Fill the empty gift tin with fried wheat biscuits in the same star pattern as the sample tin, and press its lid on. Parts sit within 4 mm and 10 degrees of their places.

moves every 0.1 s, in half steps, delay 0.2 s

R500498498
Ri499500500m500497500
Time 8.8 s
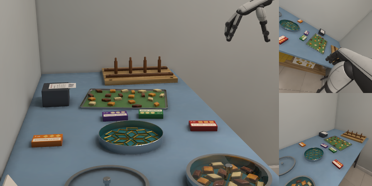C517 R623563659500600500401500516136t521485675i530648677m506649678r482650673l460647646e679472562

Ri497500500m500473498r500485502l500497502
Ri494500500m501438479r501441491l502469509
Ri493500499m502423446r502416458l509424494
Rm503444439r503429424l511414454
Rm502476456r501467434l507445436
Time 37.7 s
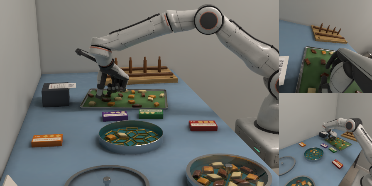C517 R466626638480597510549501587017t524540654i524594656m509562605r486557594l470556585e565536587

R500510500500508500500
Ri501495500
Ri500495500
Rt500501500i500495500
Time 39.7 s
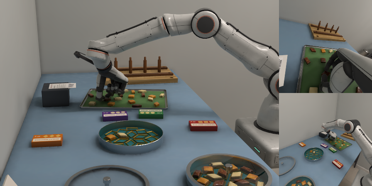C517 R466627637481598511554501584006t525545655i526583657m509562593r486558583l470558575e564538586

R518440453500468500500
R524452433500466500500
R526468423500466500500
R527482418500464498500
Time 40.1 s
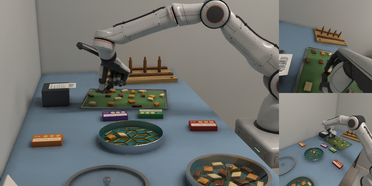C517 R468616630479598508536500593006t525545655i526583657m509563591r486559582l469559574e575525582

R529490418500464498500
R531496416498464500500
R529498418498466500500
R529498418498464500500
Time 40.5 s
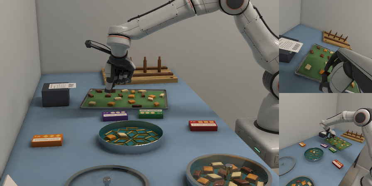C517 R474613612479598502510500599006t525545655i526583657m509563591r486559582l469559574e588515577

R529498418498464500500
R529498416498464498500
R529498416498464498500
R529498418498464500500
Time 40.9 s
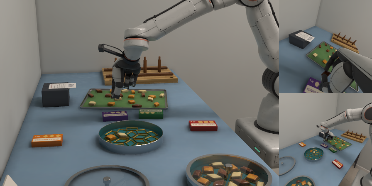C517 R480613593479598496483500599006t525545655i526583657m509563591r486559582l469559574e599509573

R529496418498466500500
R527496418498466500500
R525498419498464498500
R527502418498464498500
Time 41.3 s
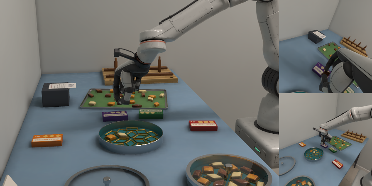C517 R486613574480598491458500591006t525545655i526583657m509563591r486559582l469559574e609506572

R527506418498464500500
R526516421498464500500
R525530427498464498500
R520544442498466498500
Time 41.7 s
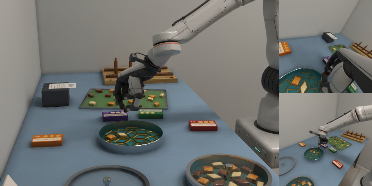C517 R491613558483598487438500579006t525545655i526583657m509563591r486559582l469559574e614505571

R512550463498468500500
R506546482498476500500
R503532495498486500500
R500518502498494500500
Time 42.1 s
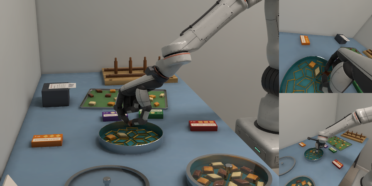C517 R495622545488598484420500560006t525545655i526583657m509563591r486559582l469559574e614505570

hold
hold
hold
hold
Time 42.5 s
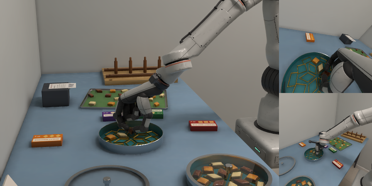C517 R495627544489598482416500555006t525545655i526583657m509563591r486559582l469559574e612505570

hold
R498498502
hold
R500498502
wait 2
R500506502498500500500t500503499i500498499
R500512502t501500500i500499500
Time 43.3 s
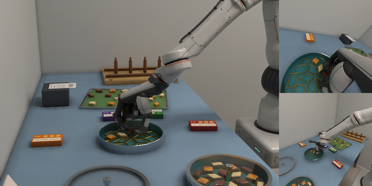C517 R495627544489598482416500555006t525545655i526583657m509563591r486559582l469559574e612505570

Rt500499500i500501500
R502502502t500498500i500502500
Rt500497500i500503500
R502498502t500495500i499508500m500499506r500499503l501498503
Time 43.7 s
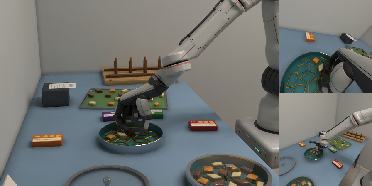C517 R495629544489598481416501555008t525544655i526584657m509563591r486559582l469559574e611506570

R500488502t500498500m500500509l501497505
R501476504m500500509r500498509l500499503
R502456510500510500500i500501499m500500508l501497504
R502442520502518498500i500501499r500499506l501498504
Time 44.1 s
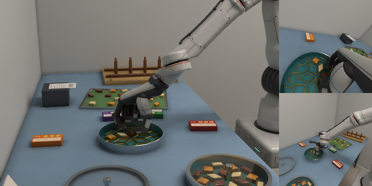C517 R495627544489598481416501555015t525541655i525591657m509562598r486558585l470556578e612505570

R505436540503524497500t499499500i499502500r500500503
R506442564503528497500l501500502
R508454586503530497500m500500501r500500501l500501502
R509474600503528495500t500499500
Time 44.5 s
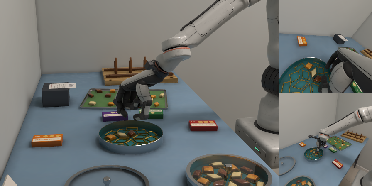C517 R496616551487598484425501566015t524541655i524593657m509562605r486557593l470554582e617504572

R509488607503528495500l500501502
R509496609503528497500
R509500609505530497500
R509500609505530495500
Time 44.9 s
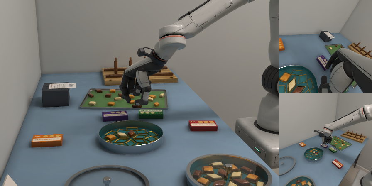C517 R498611575487598489442502582017t524540655i524594657m509562605r486557594l469555584e621503575

R509500609505530495500
R509500609505530495500
R509500609503530497500
R507500609503530497500
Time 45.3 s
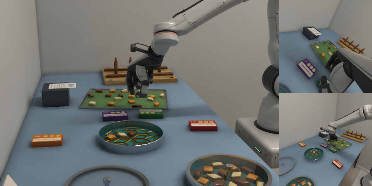C517 R499611595488599493459502591017t524540655i524594657m509562605r486557594l470555584e619503576

R509500609505530495500
R509498607505528495500
R509500607503528495500
R510500610503530495500
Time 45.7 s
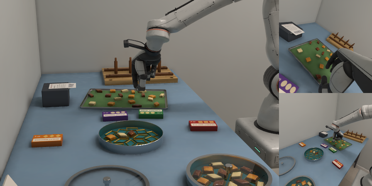C517 R501611621490599496482502598017t524540655i524594657m509562605r486557594l470555584e613505580

R510500610503530495500
R509500609503530495500
R509506609503530495500
R508512605503528495500
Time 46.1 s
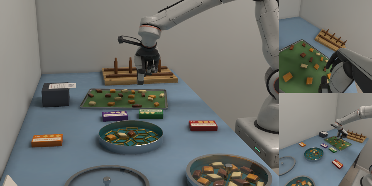C517 R503611645493600498503502600017t524540655i524594657m509562605r486557594l470555584e604508586

R507528597503528495500
R506544583501530496500
R506554558501530496500
R503554532502526498500
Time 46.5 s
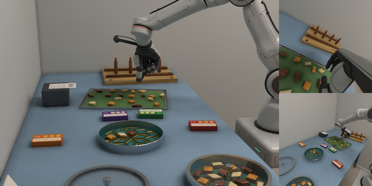C517 R505617665497600499525502597017t524540655i524594657m509562605r486557594l470555584e593515595

R501540512503518497500
R501524504502510500500
R502510500502504500500
hold
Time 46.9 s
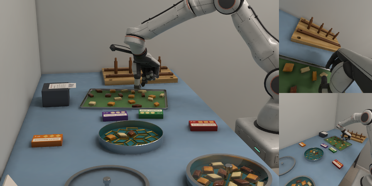C517 R505626670498600499538501592017t524540655i524594657m509562605r486557594l470555584e585520599

R502498498500500500500
hold
R502500500
R502508500
R502516500500502500500t500503500i500496500
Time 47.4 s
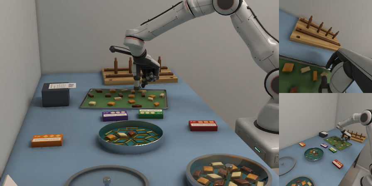C517 R505626670498600500539501592017t524540655i524594657m509562605r486557594l470555584e585521599

R502516500t500505500i501494500
R502510500500502500500
Rt500503500i501494500
Ri500494500
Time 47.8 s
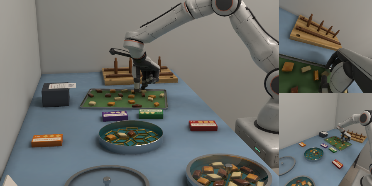C517 R505629670499600500540501592013t524542655i524591657m509562605r486557594l470555584e584522600

Rt500501500i500494500
Rt500503500i501494500
Rt500500499i500499499
Rt500502499i500497498m500500499r500501499l501500499
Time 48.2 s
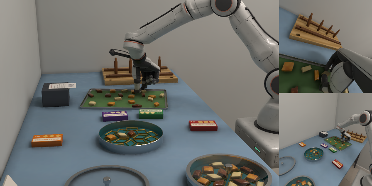C517 R505630670499600500540501591006t524545655i525583658m509562605r486557594l470555584e583522600

Rt501503498i501496497m500500495r500500496l501501496
hold
R502498498t501505498i501495498m500500495r500500496l501501496
R503498497m500500496r500500496l501501497
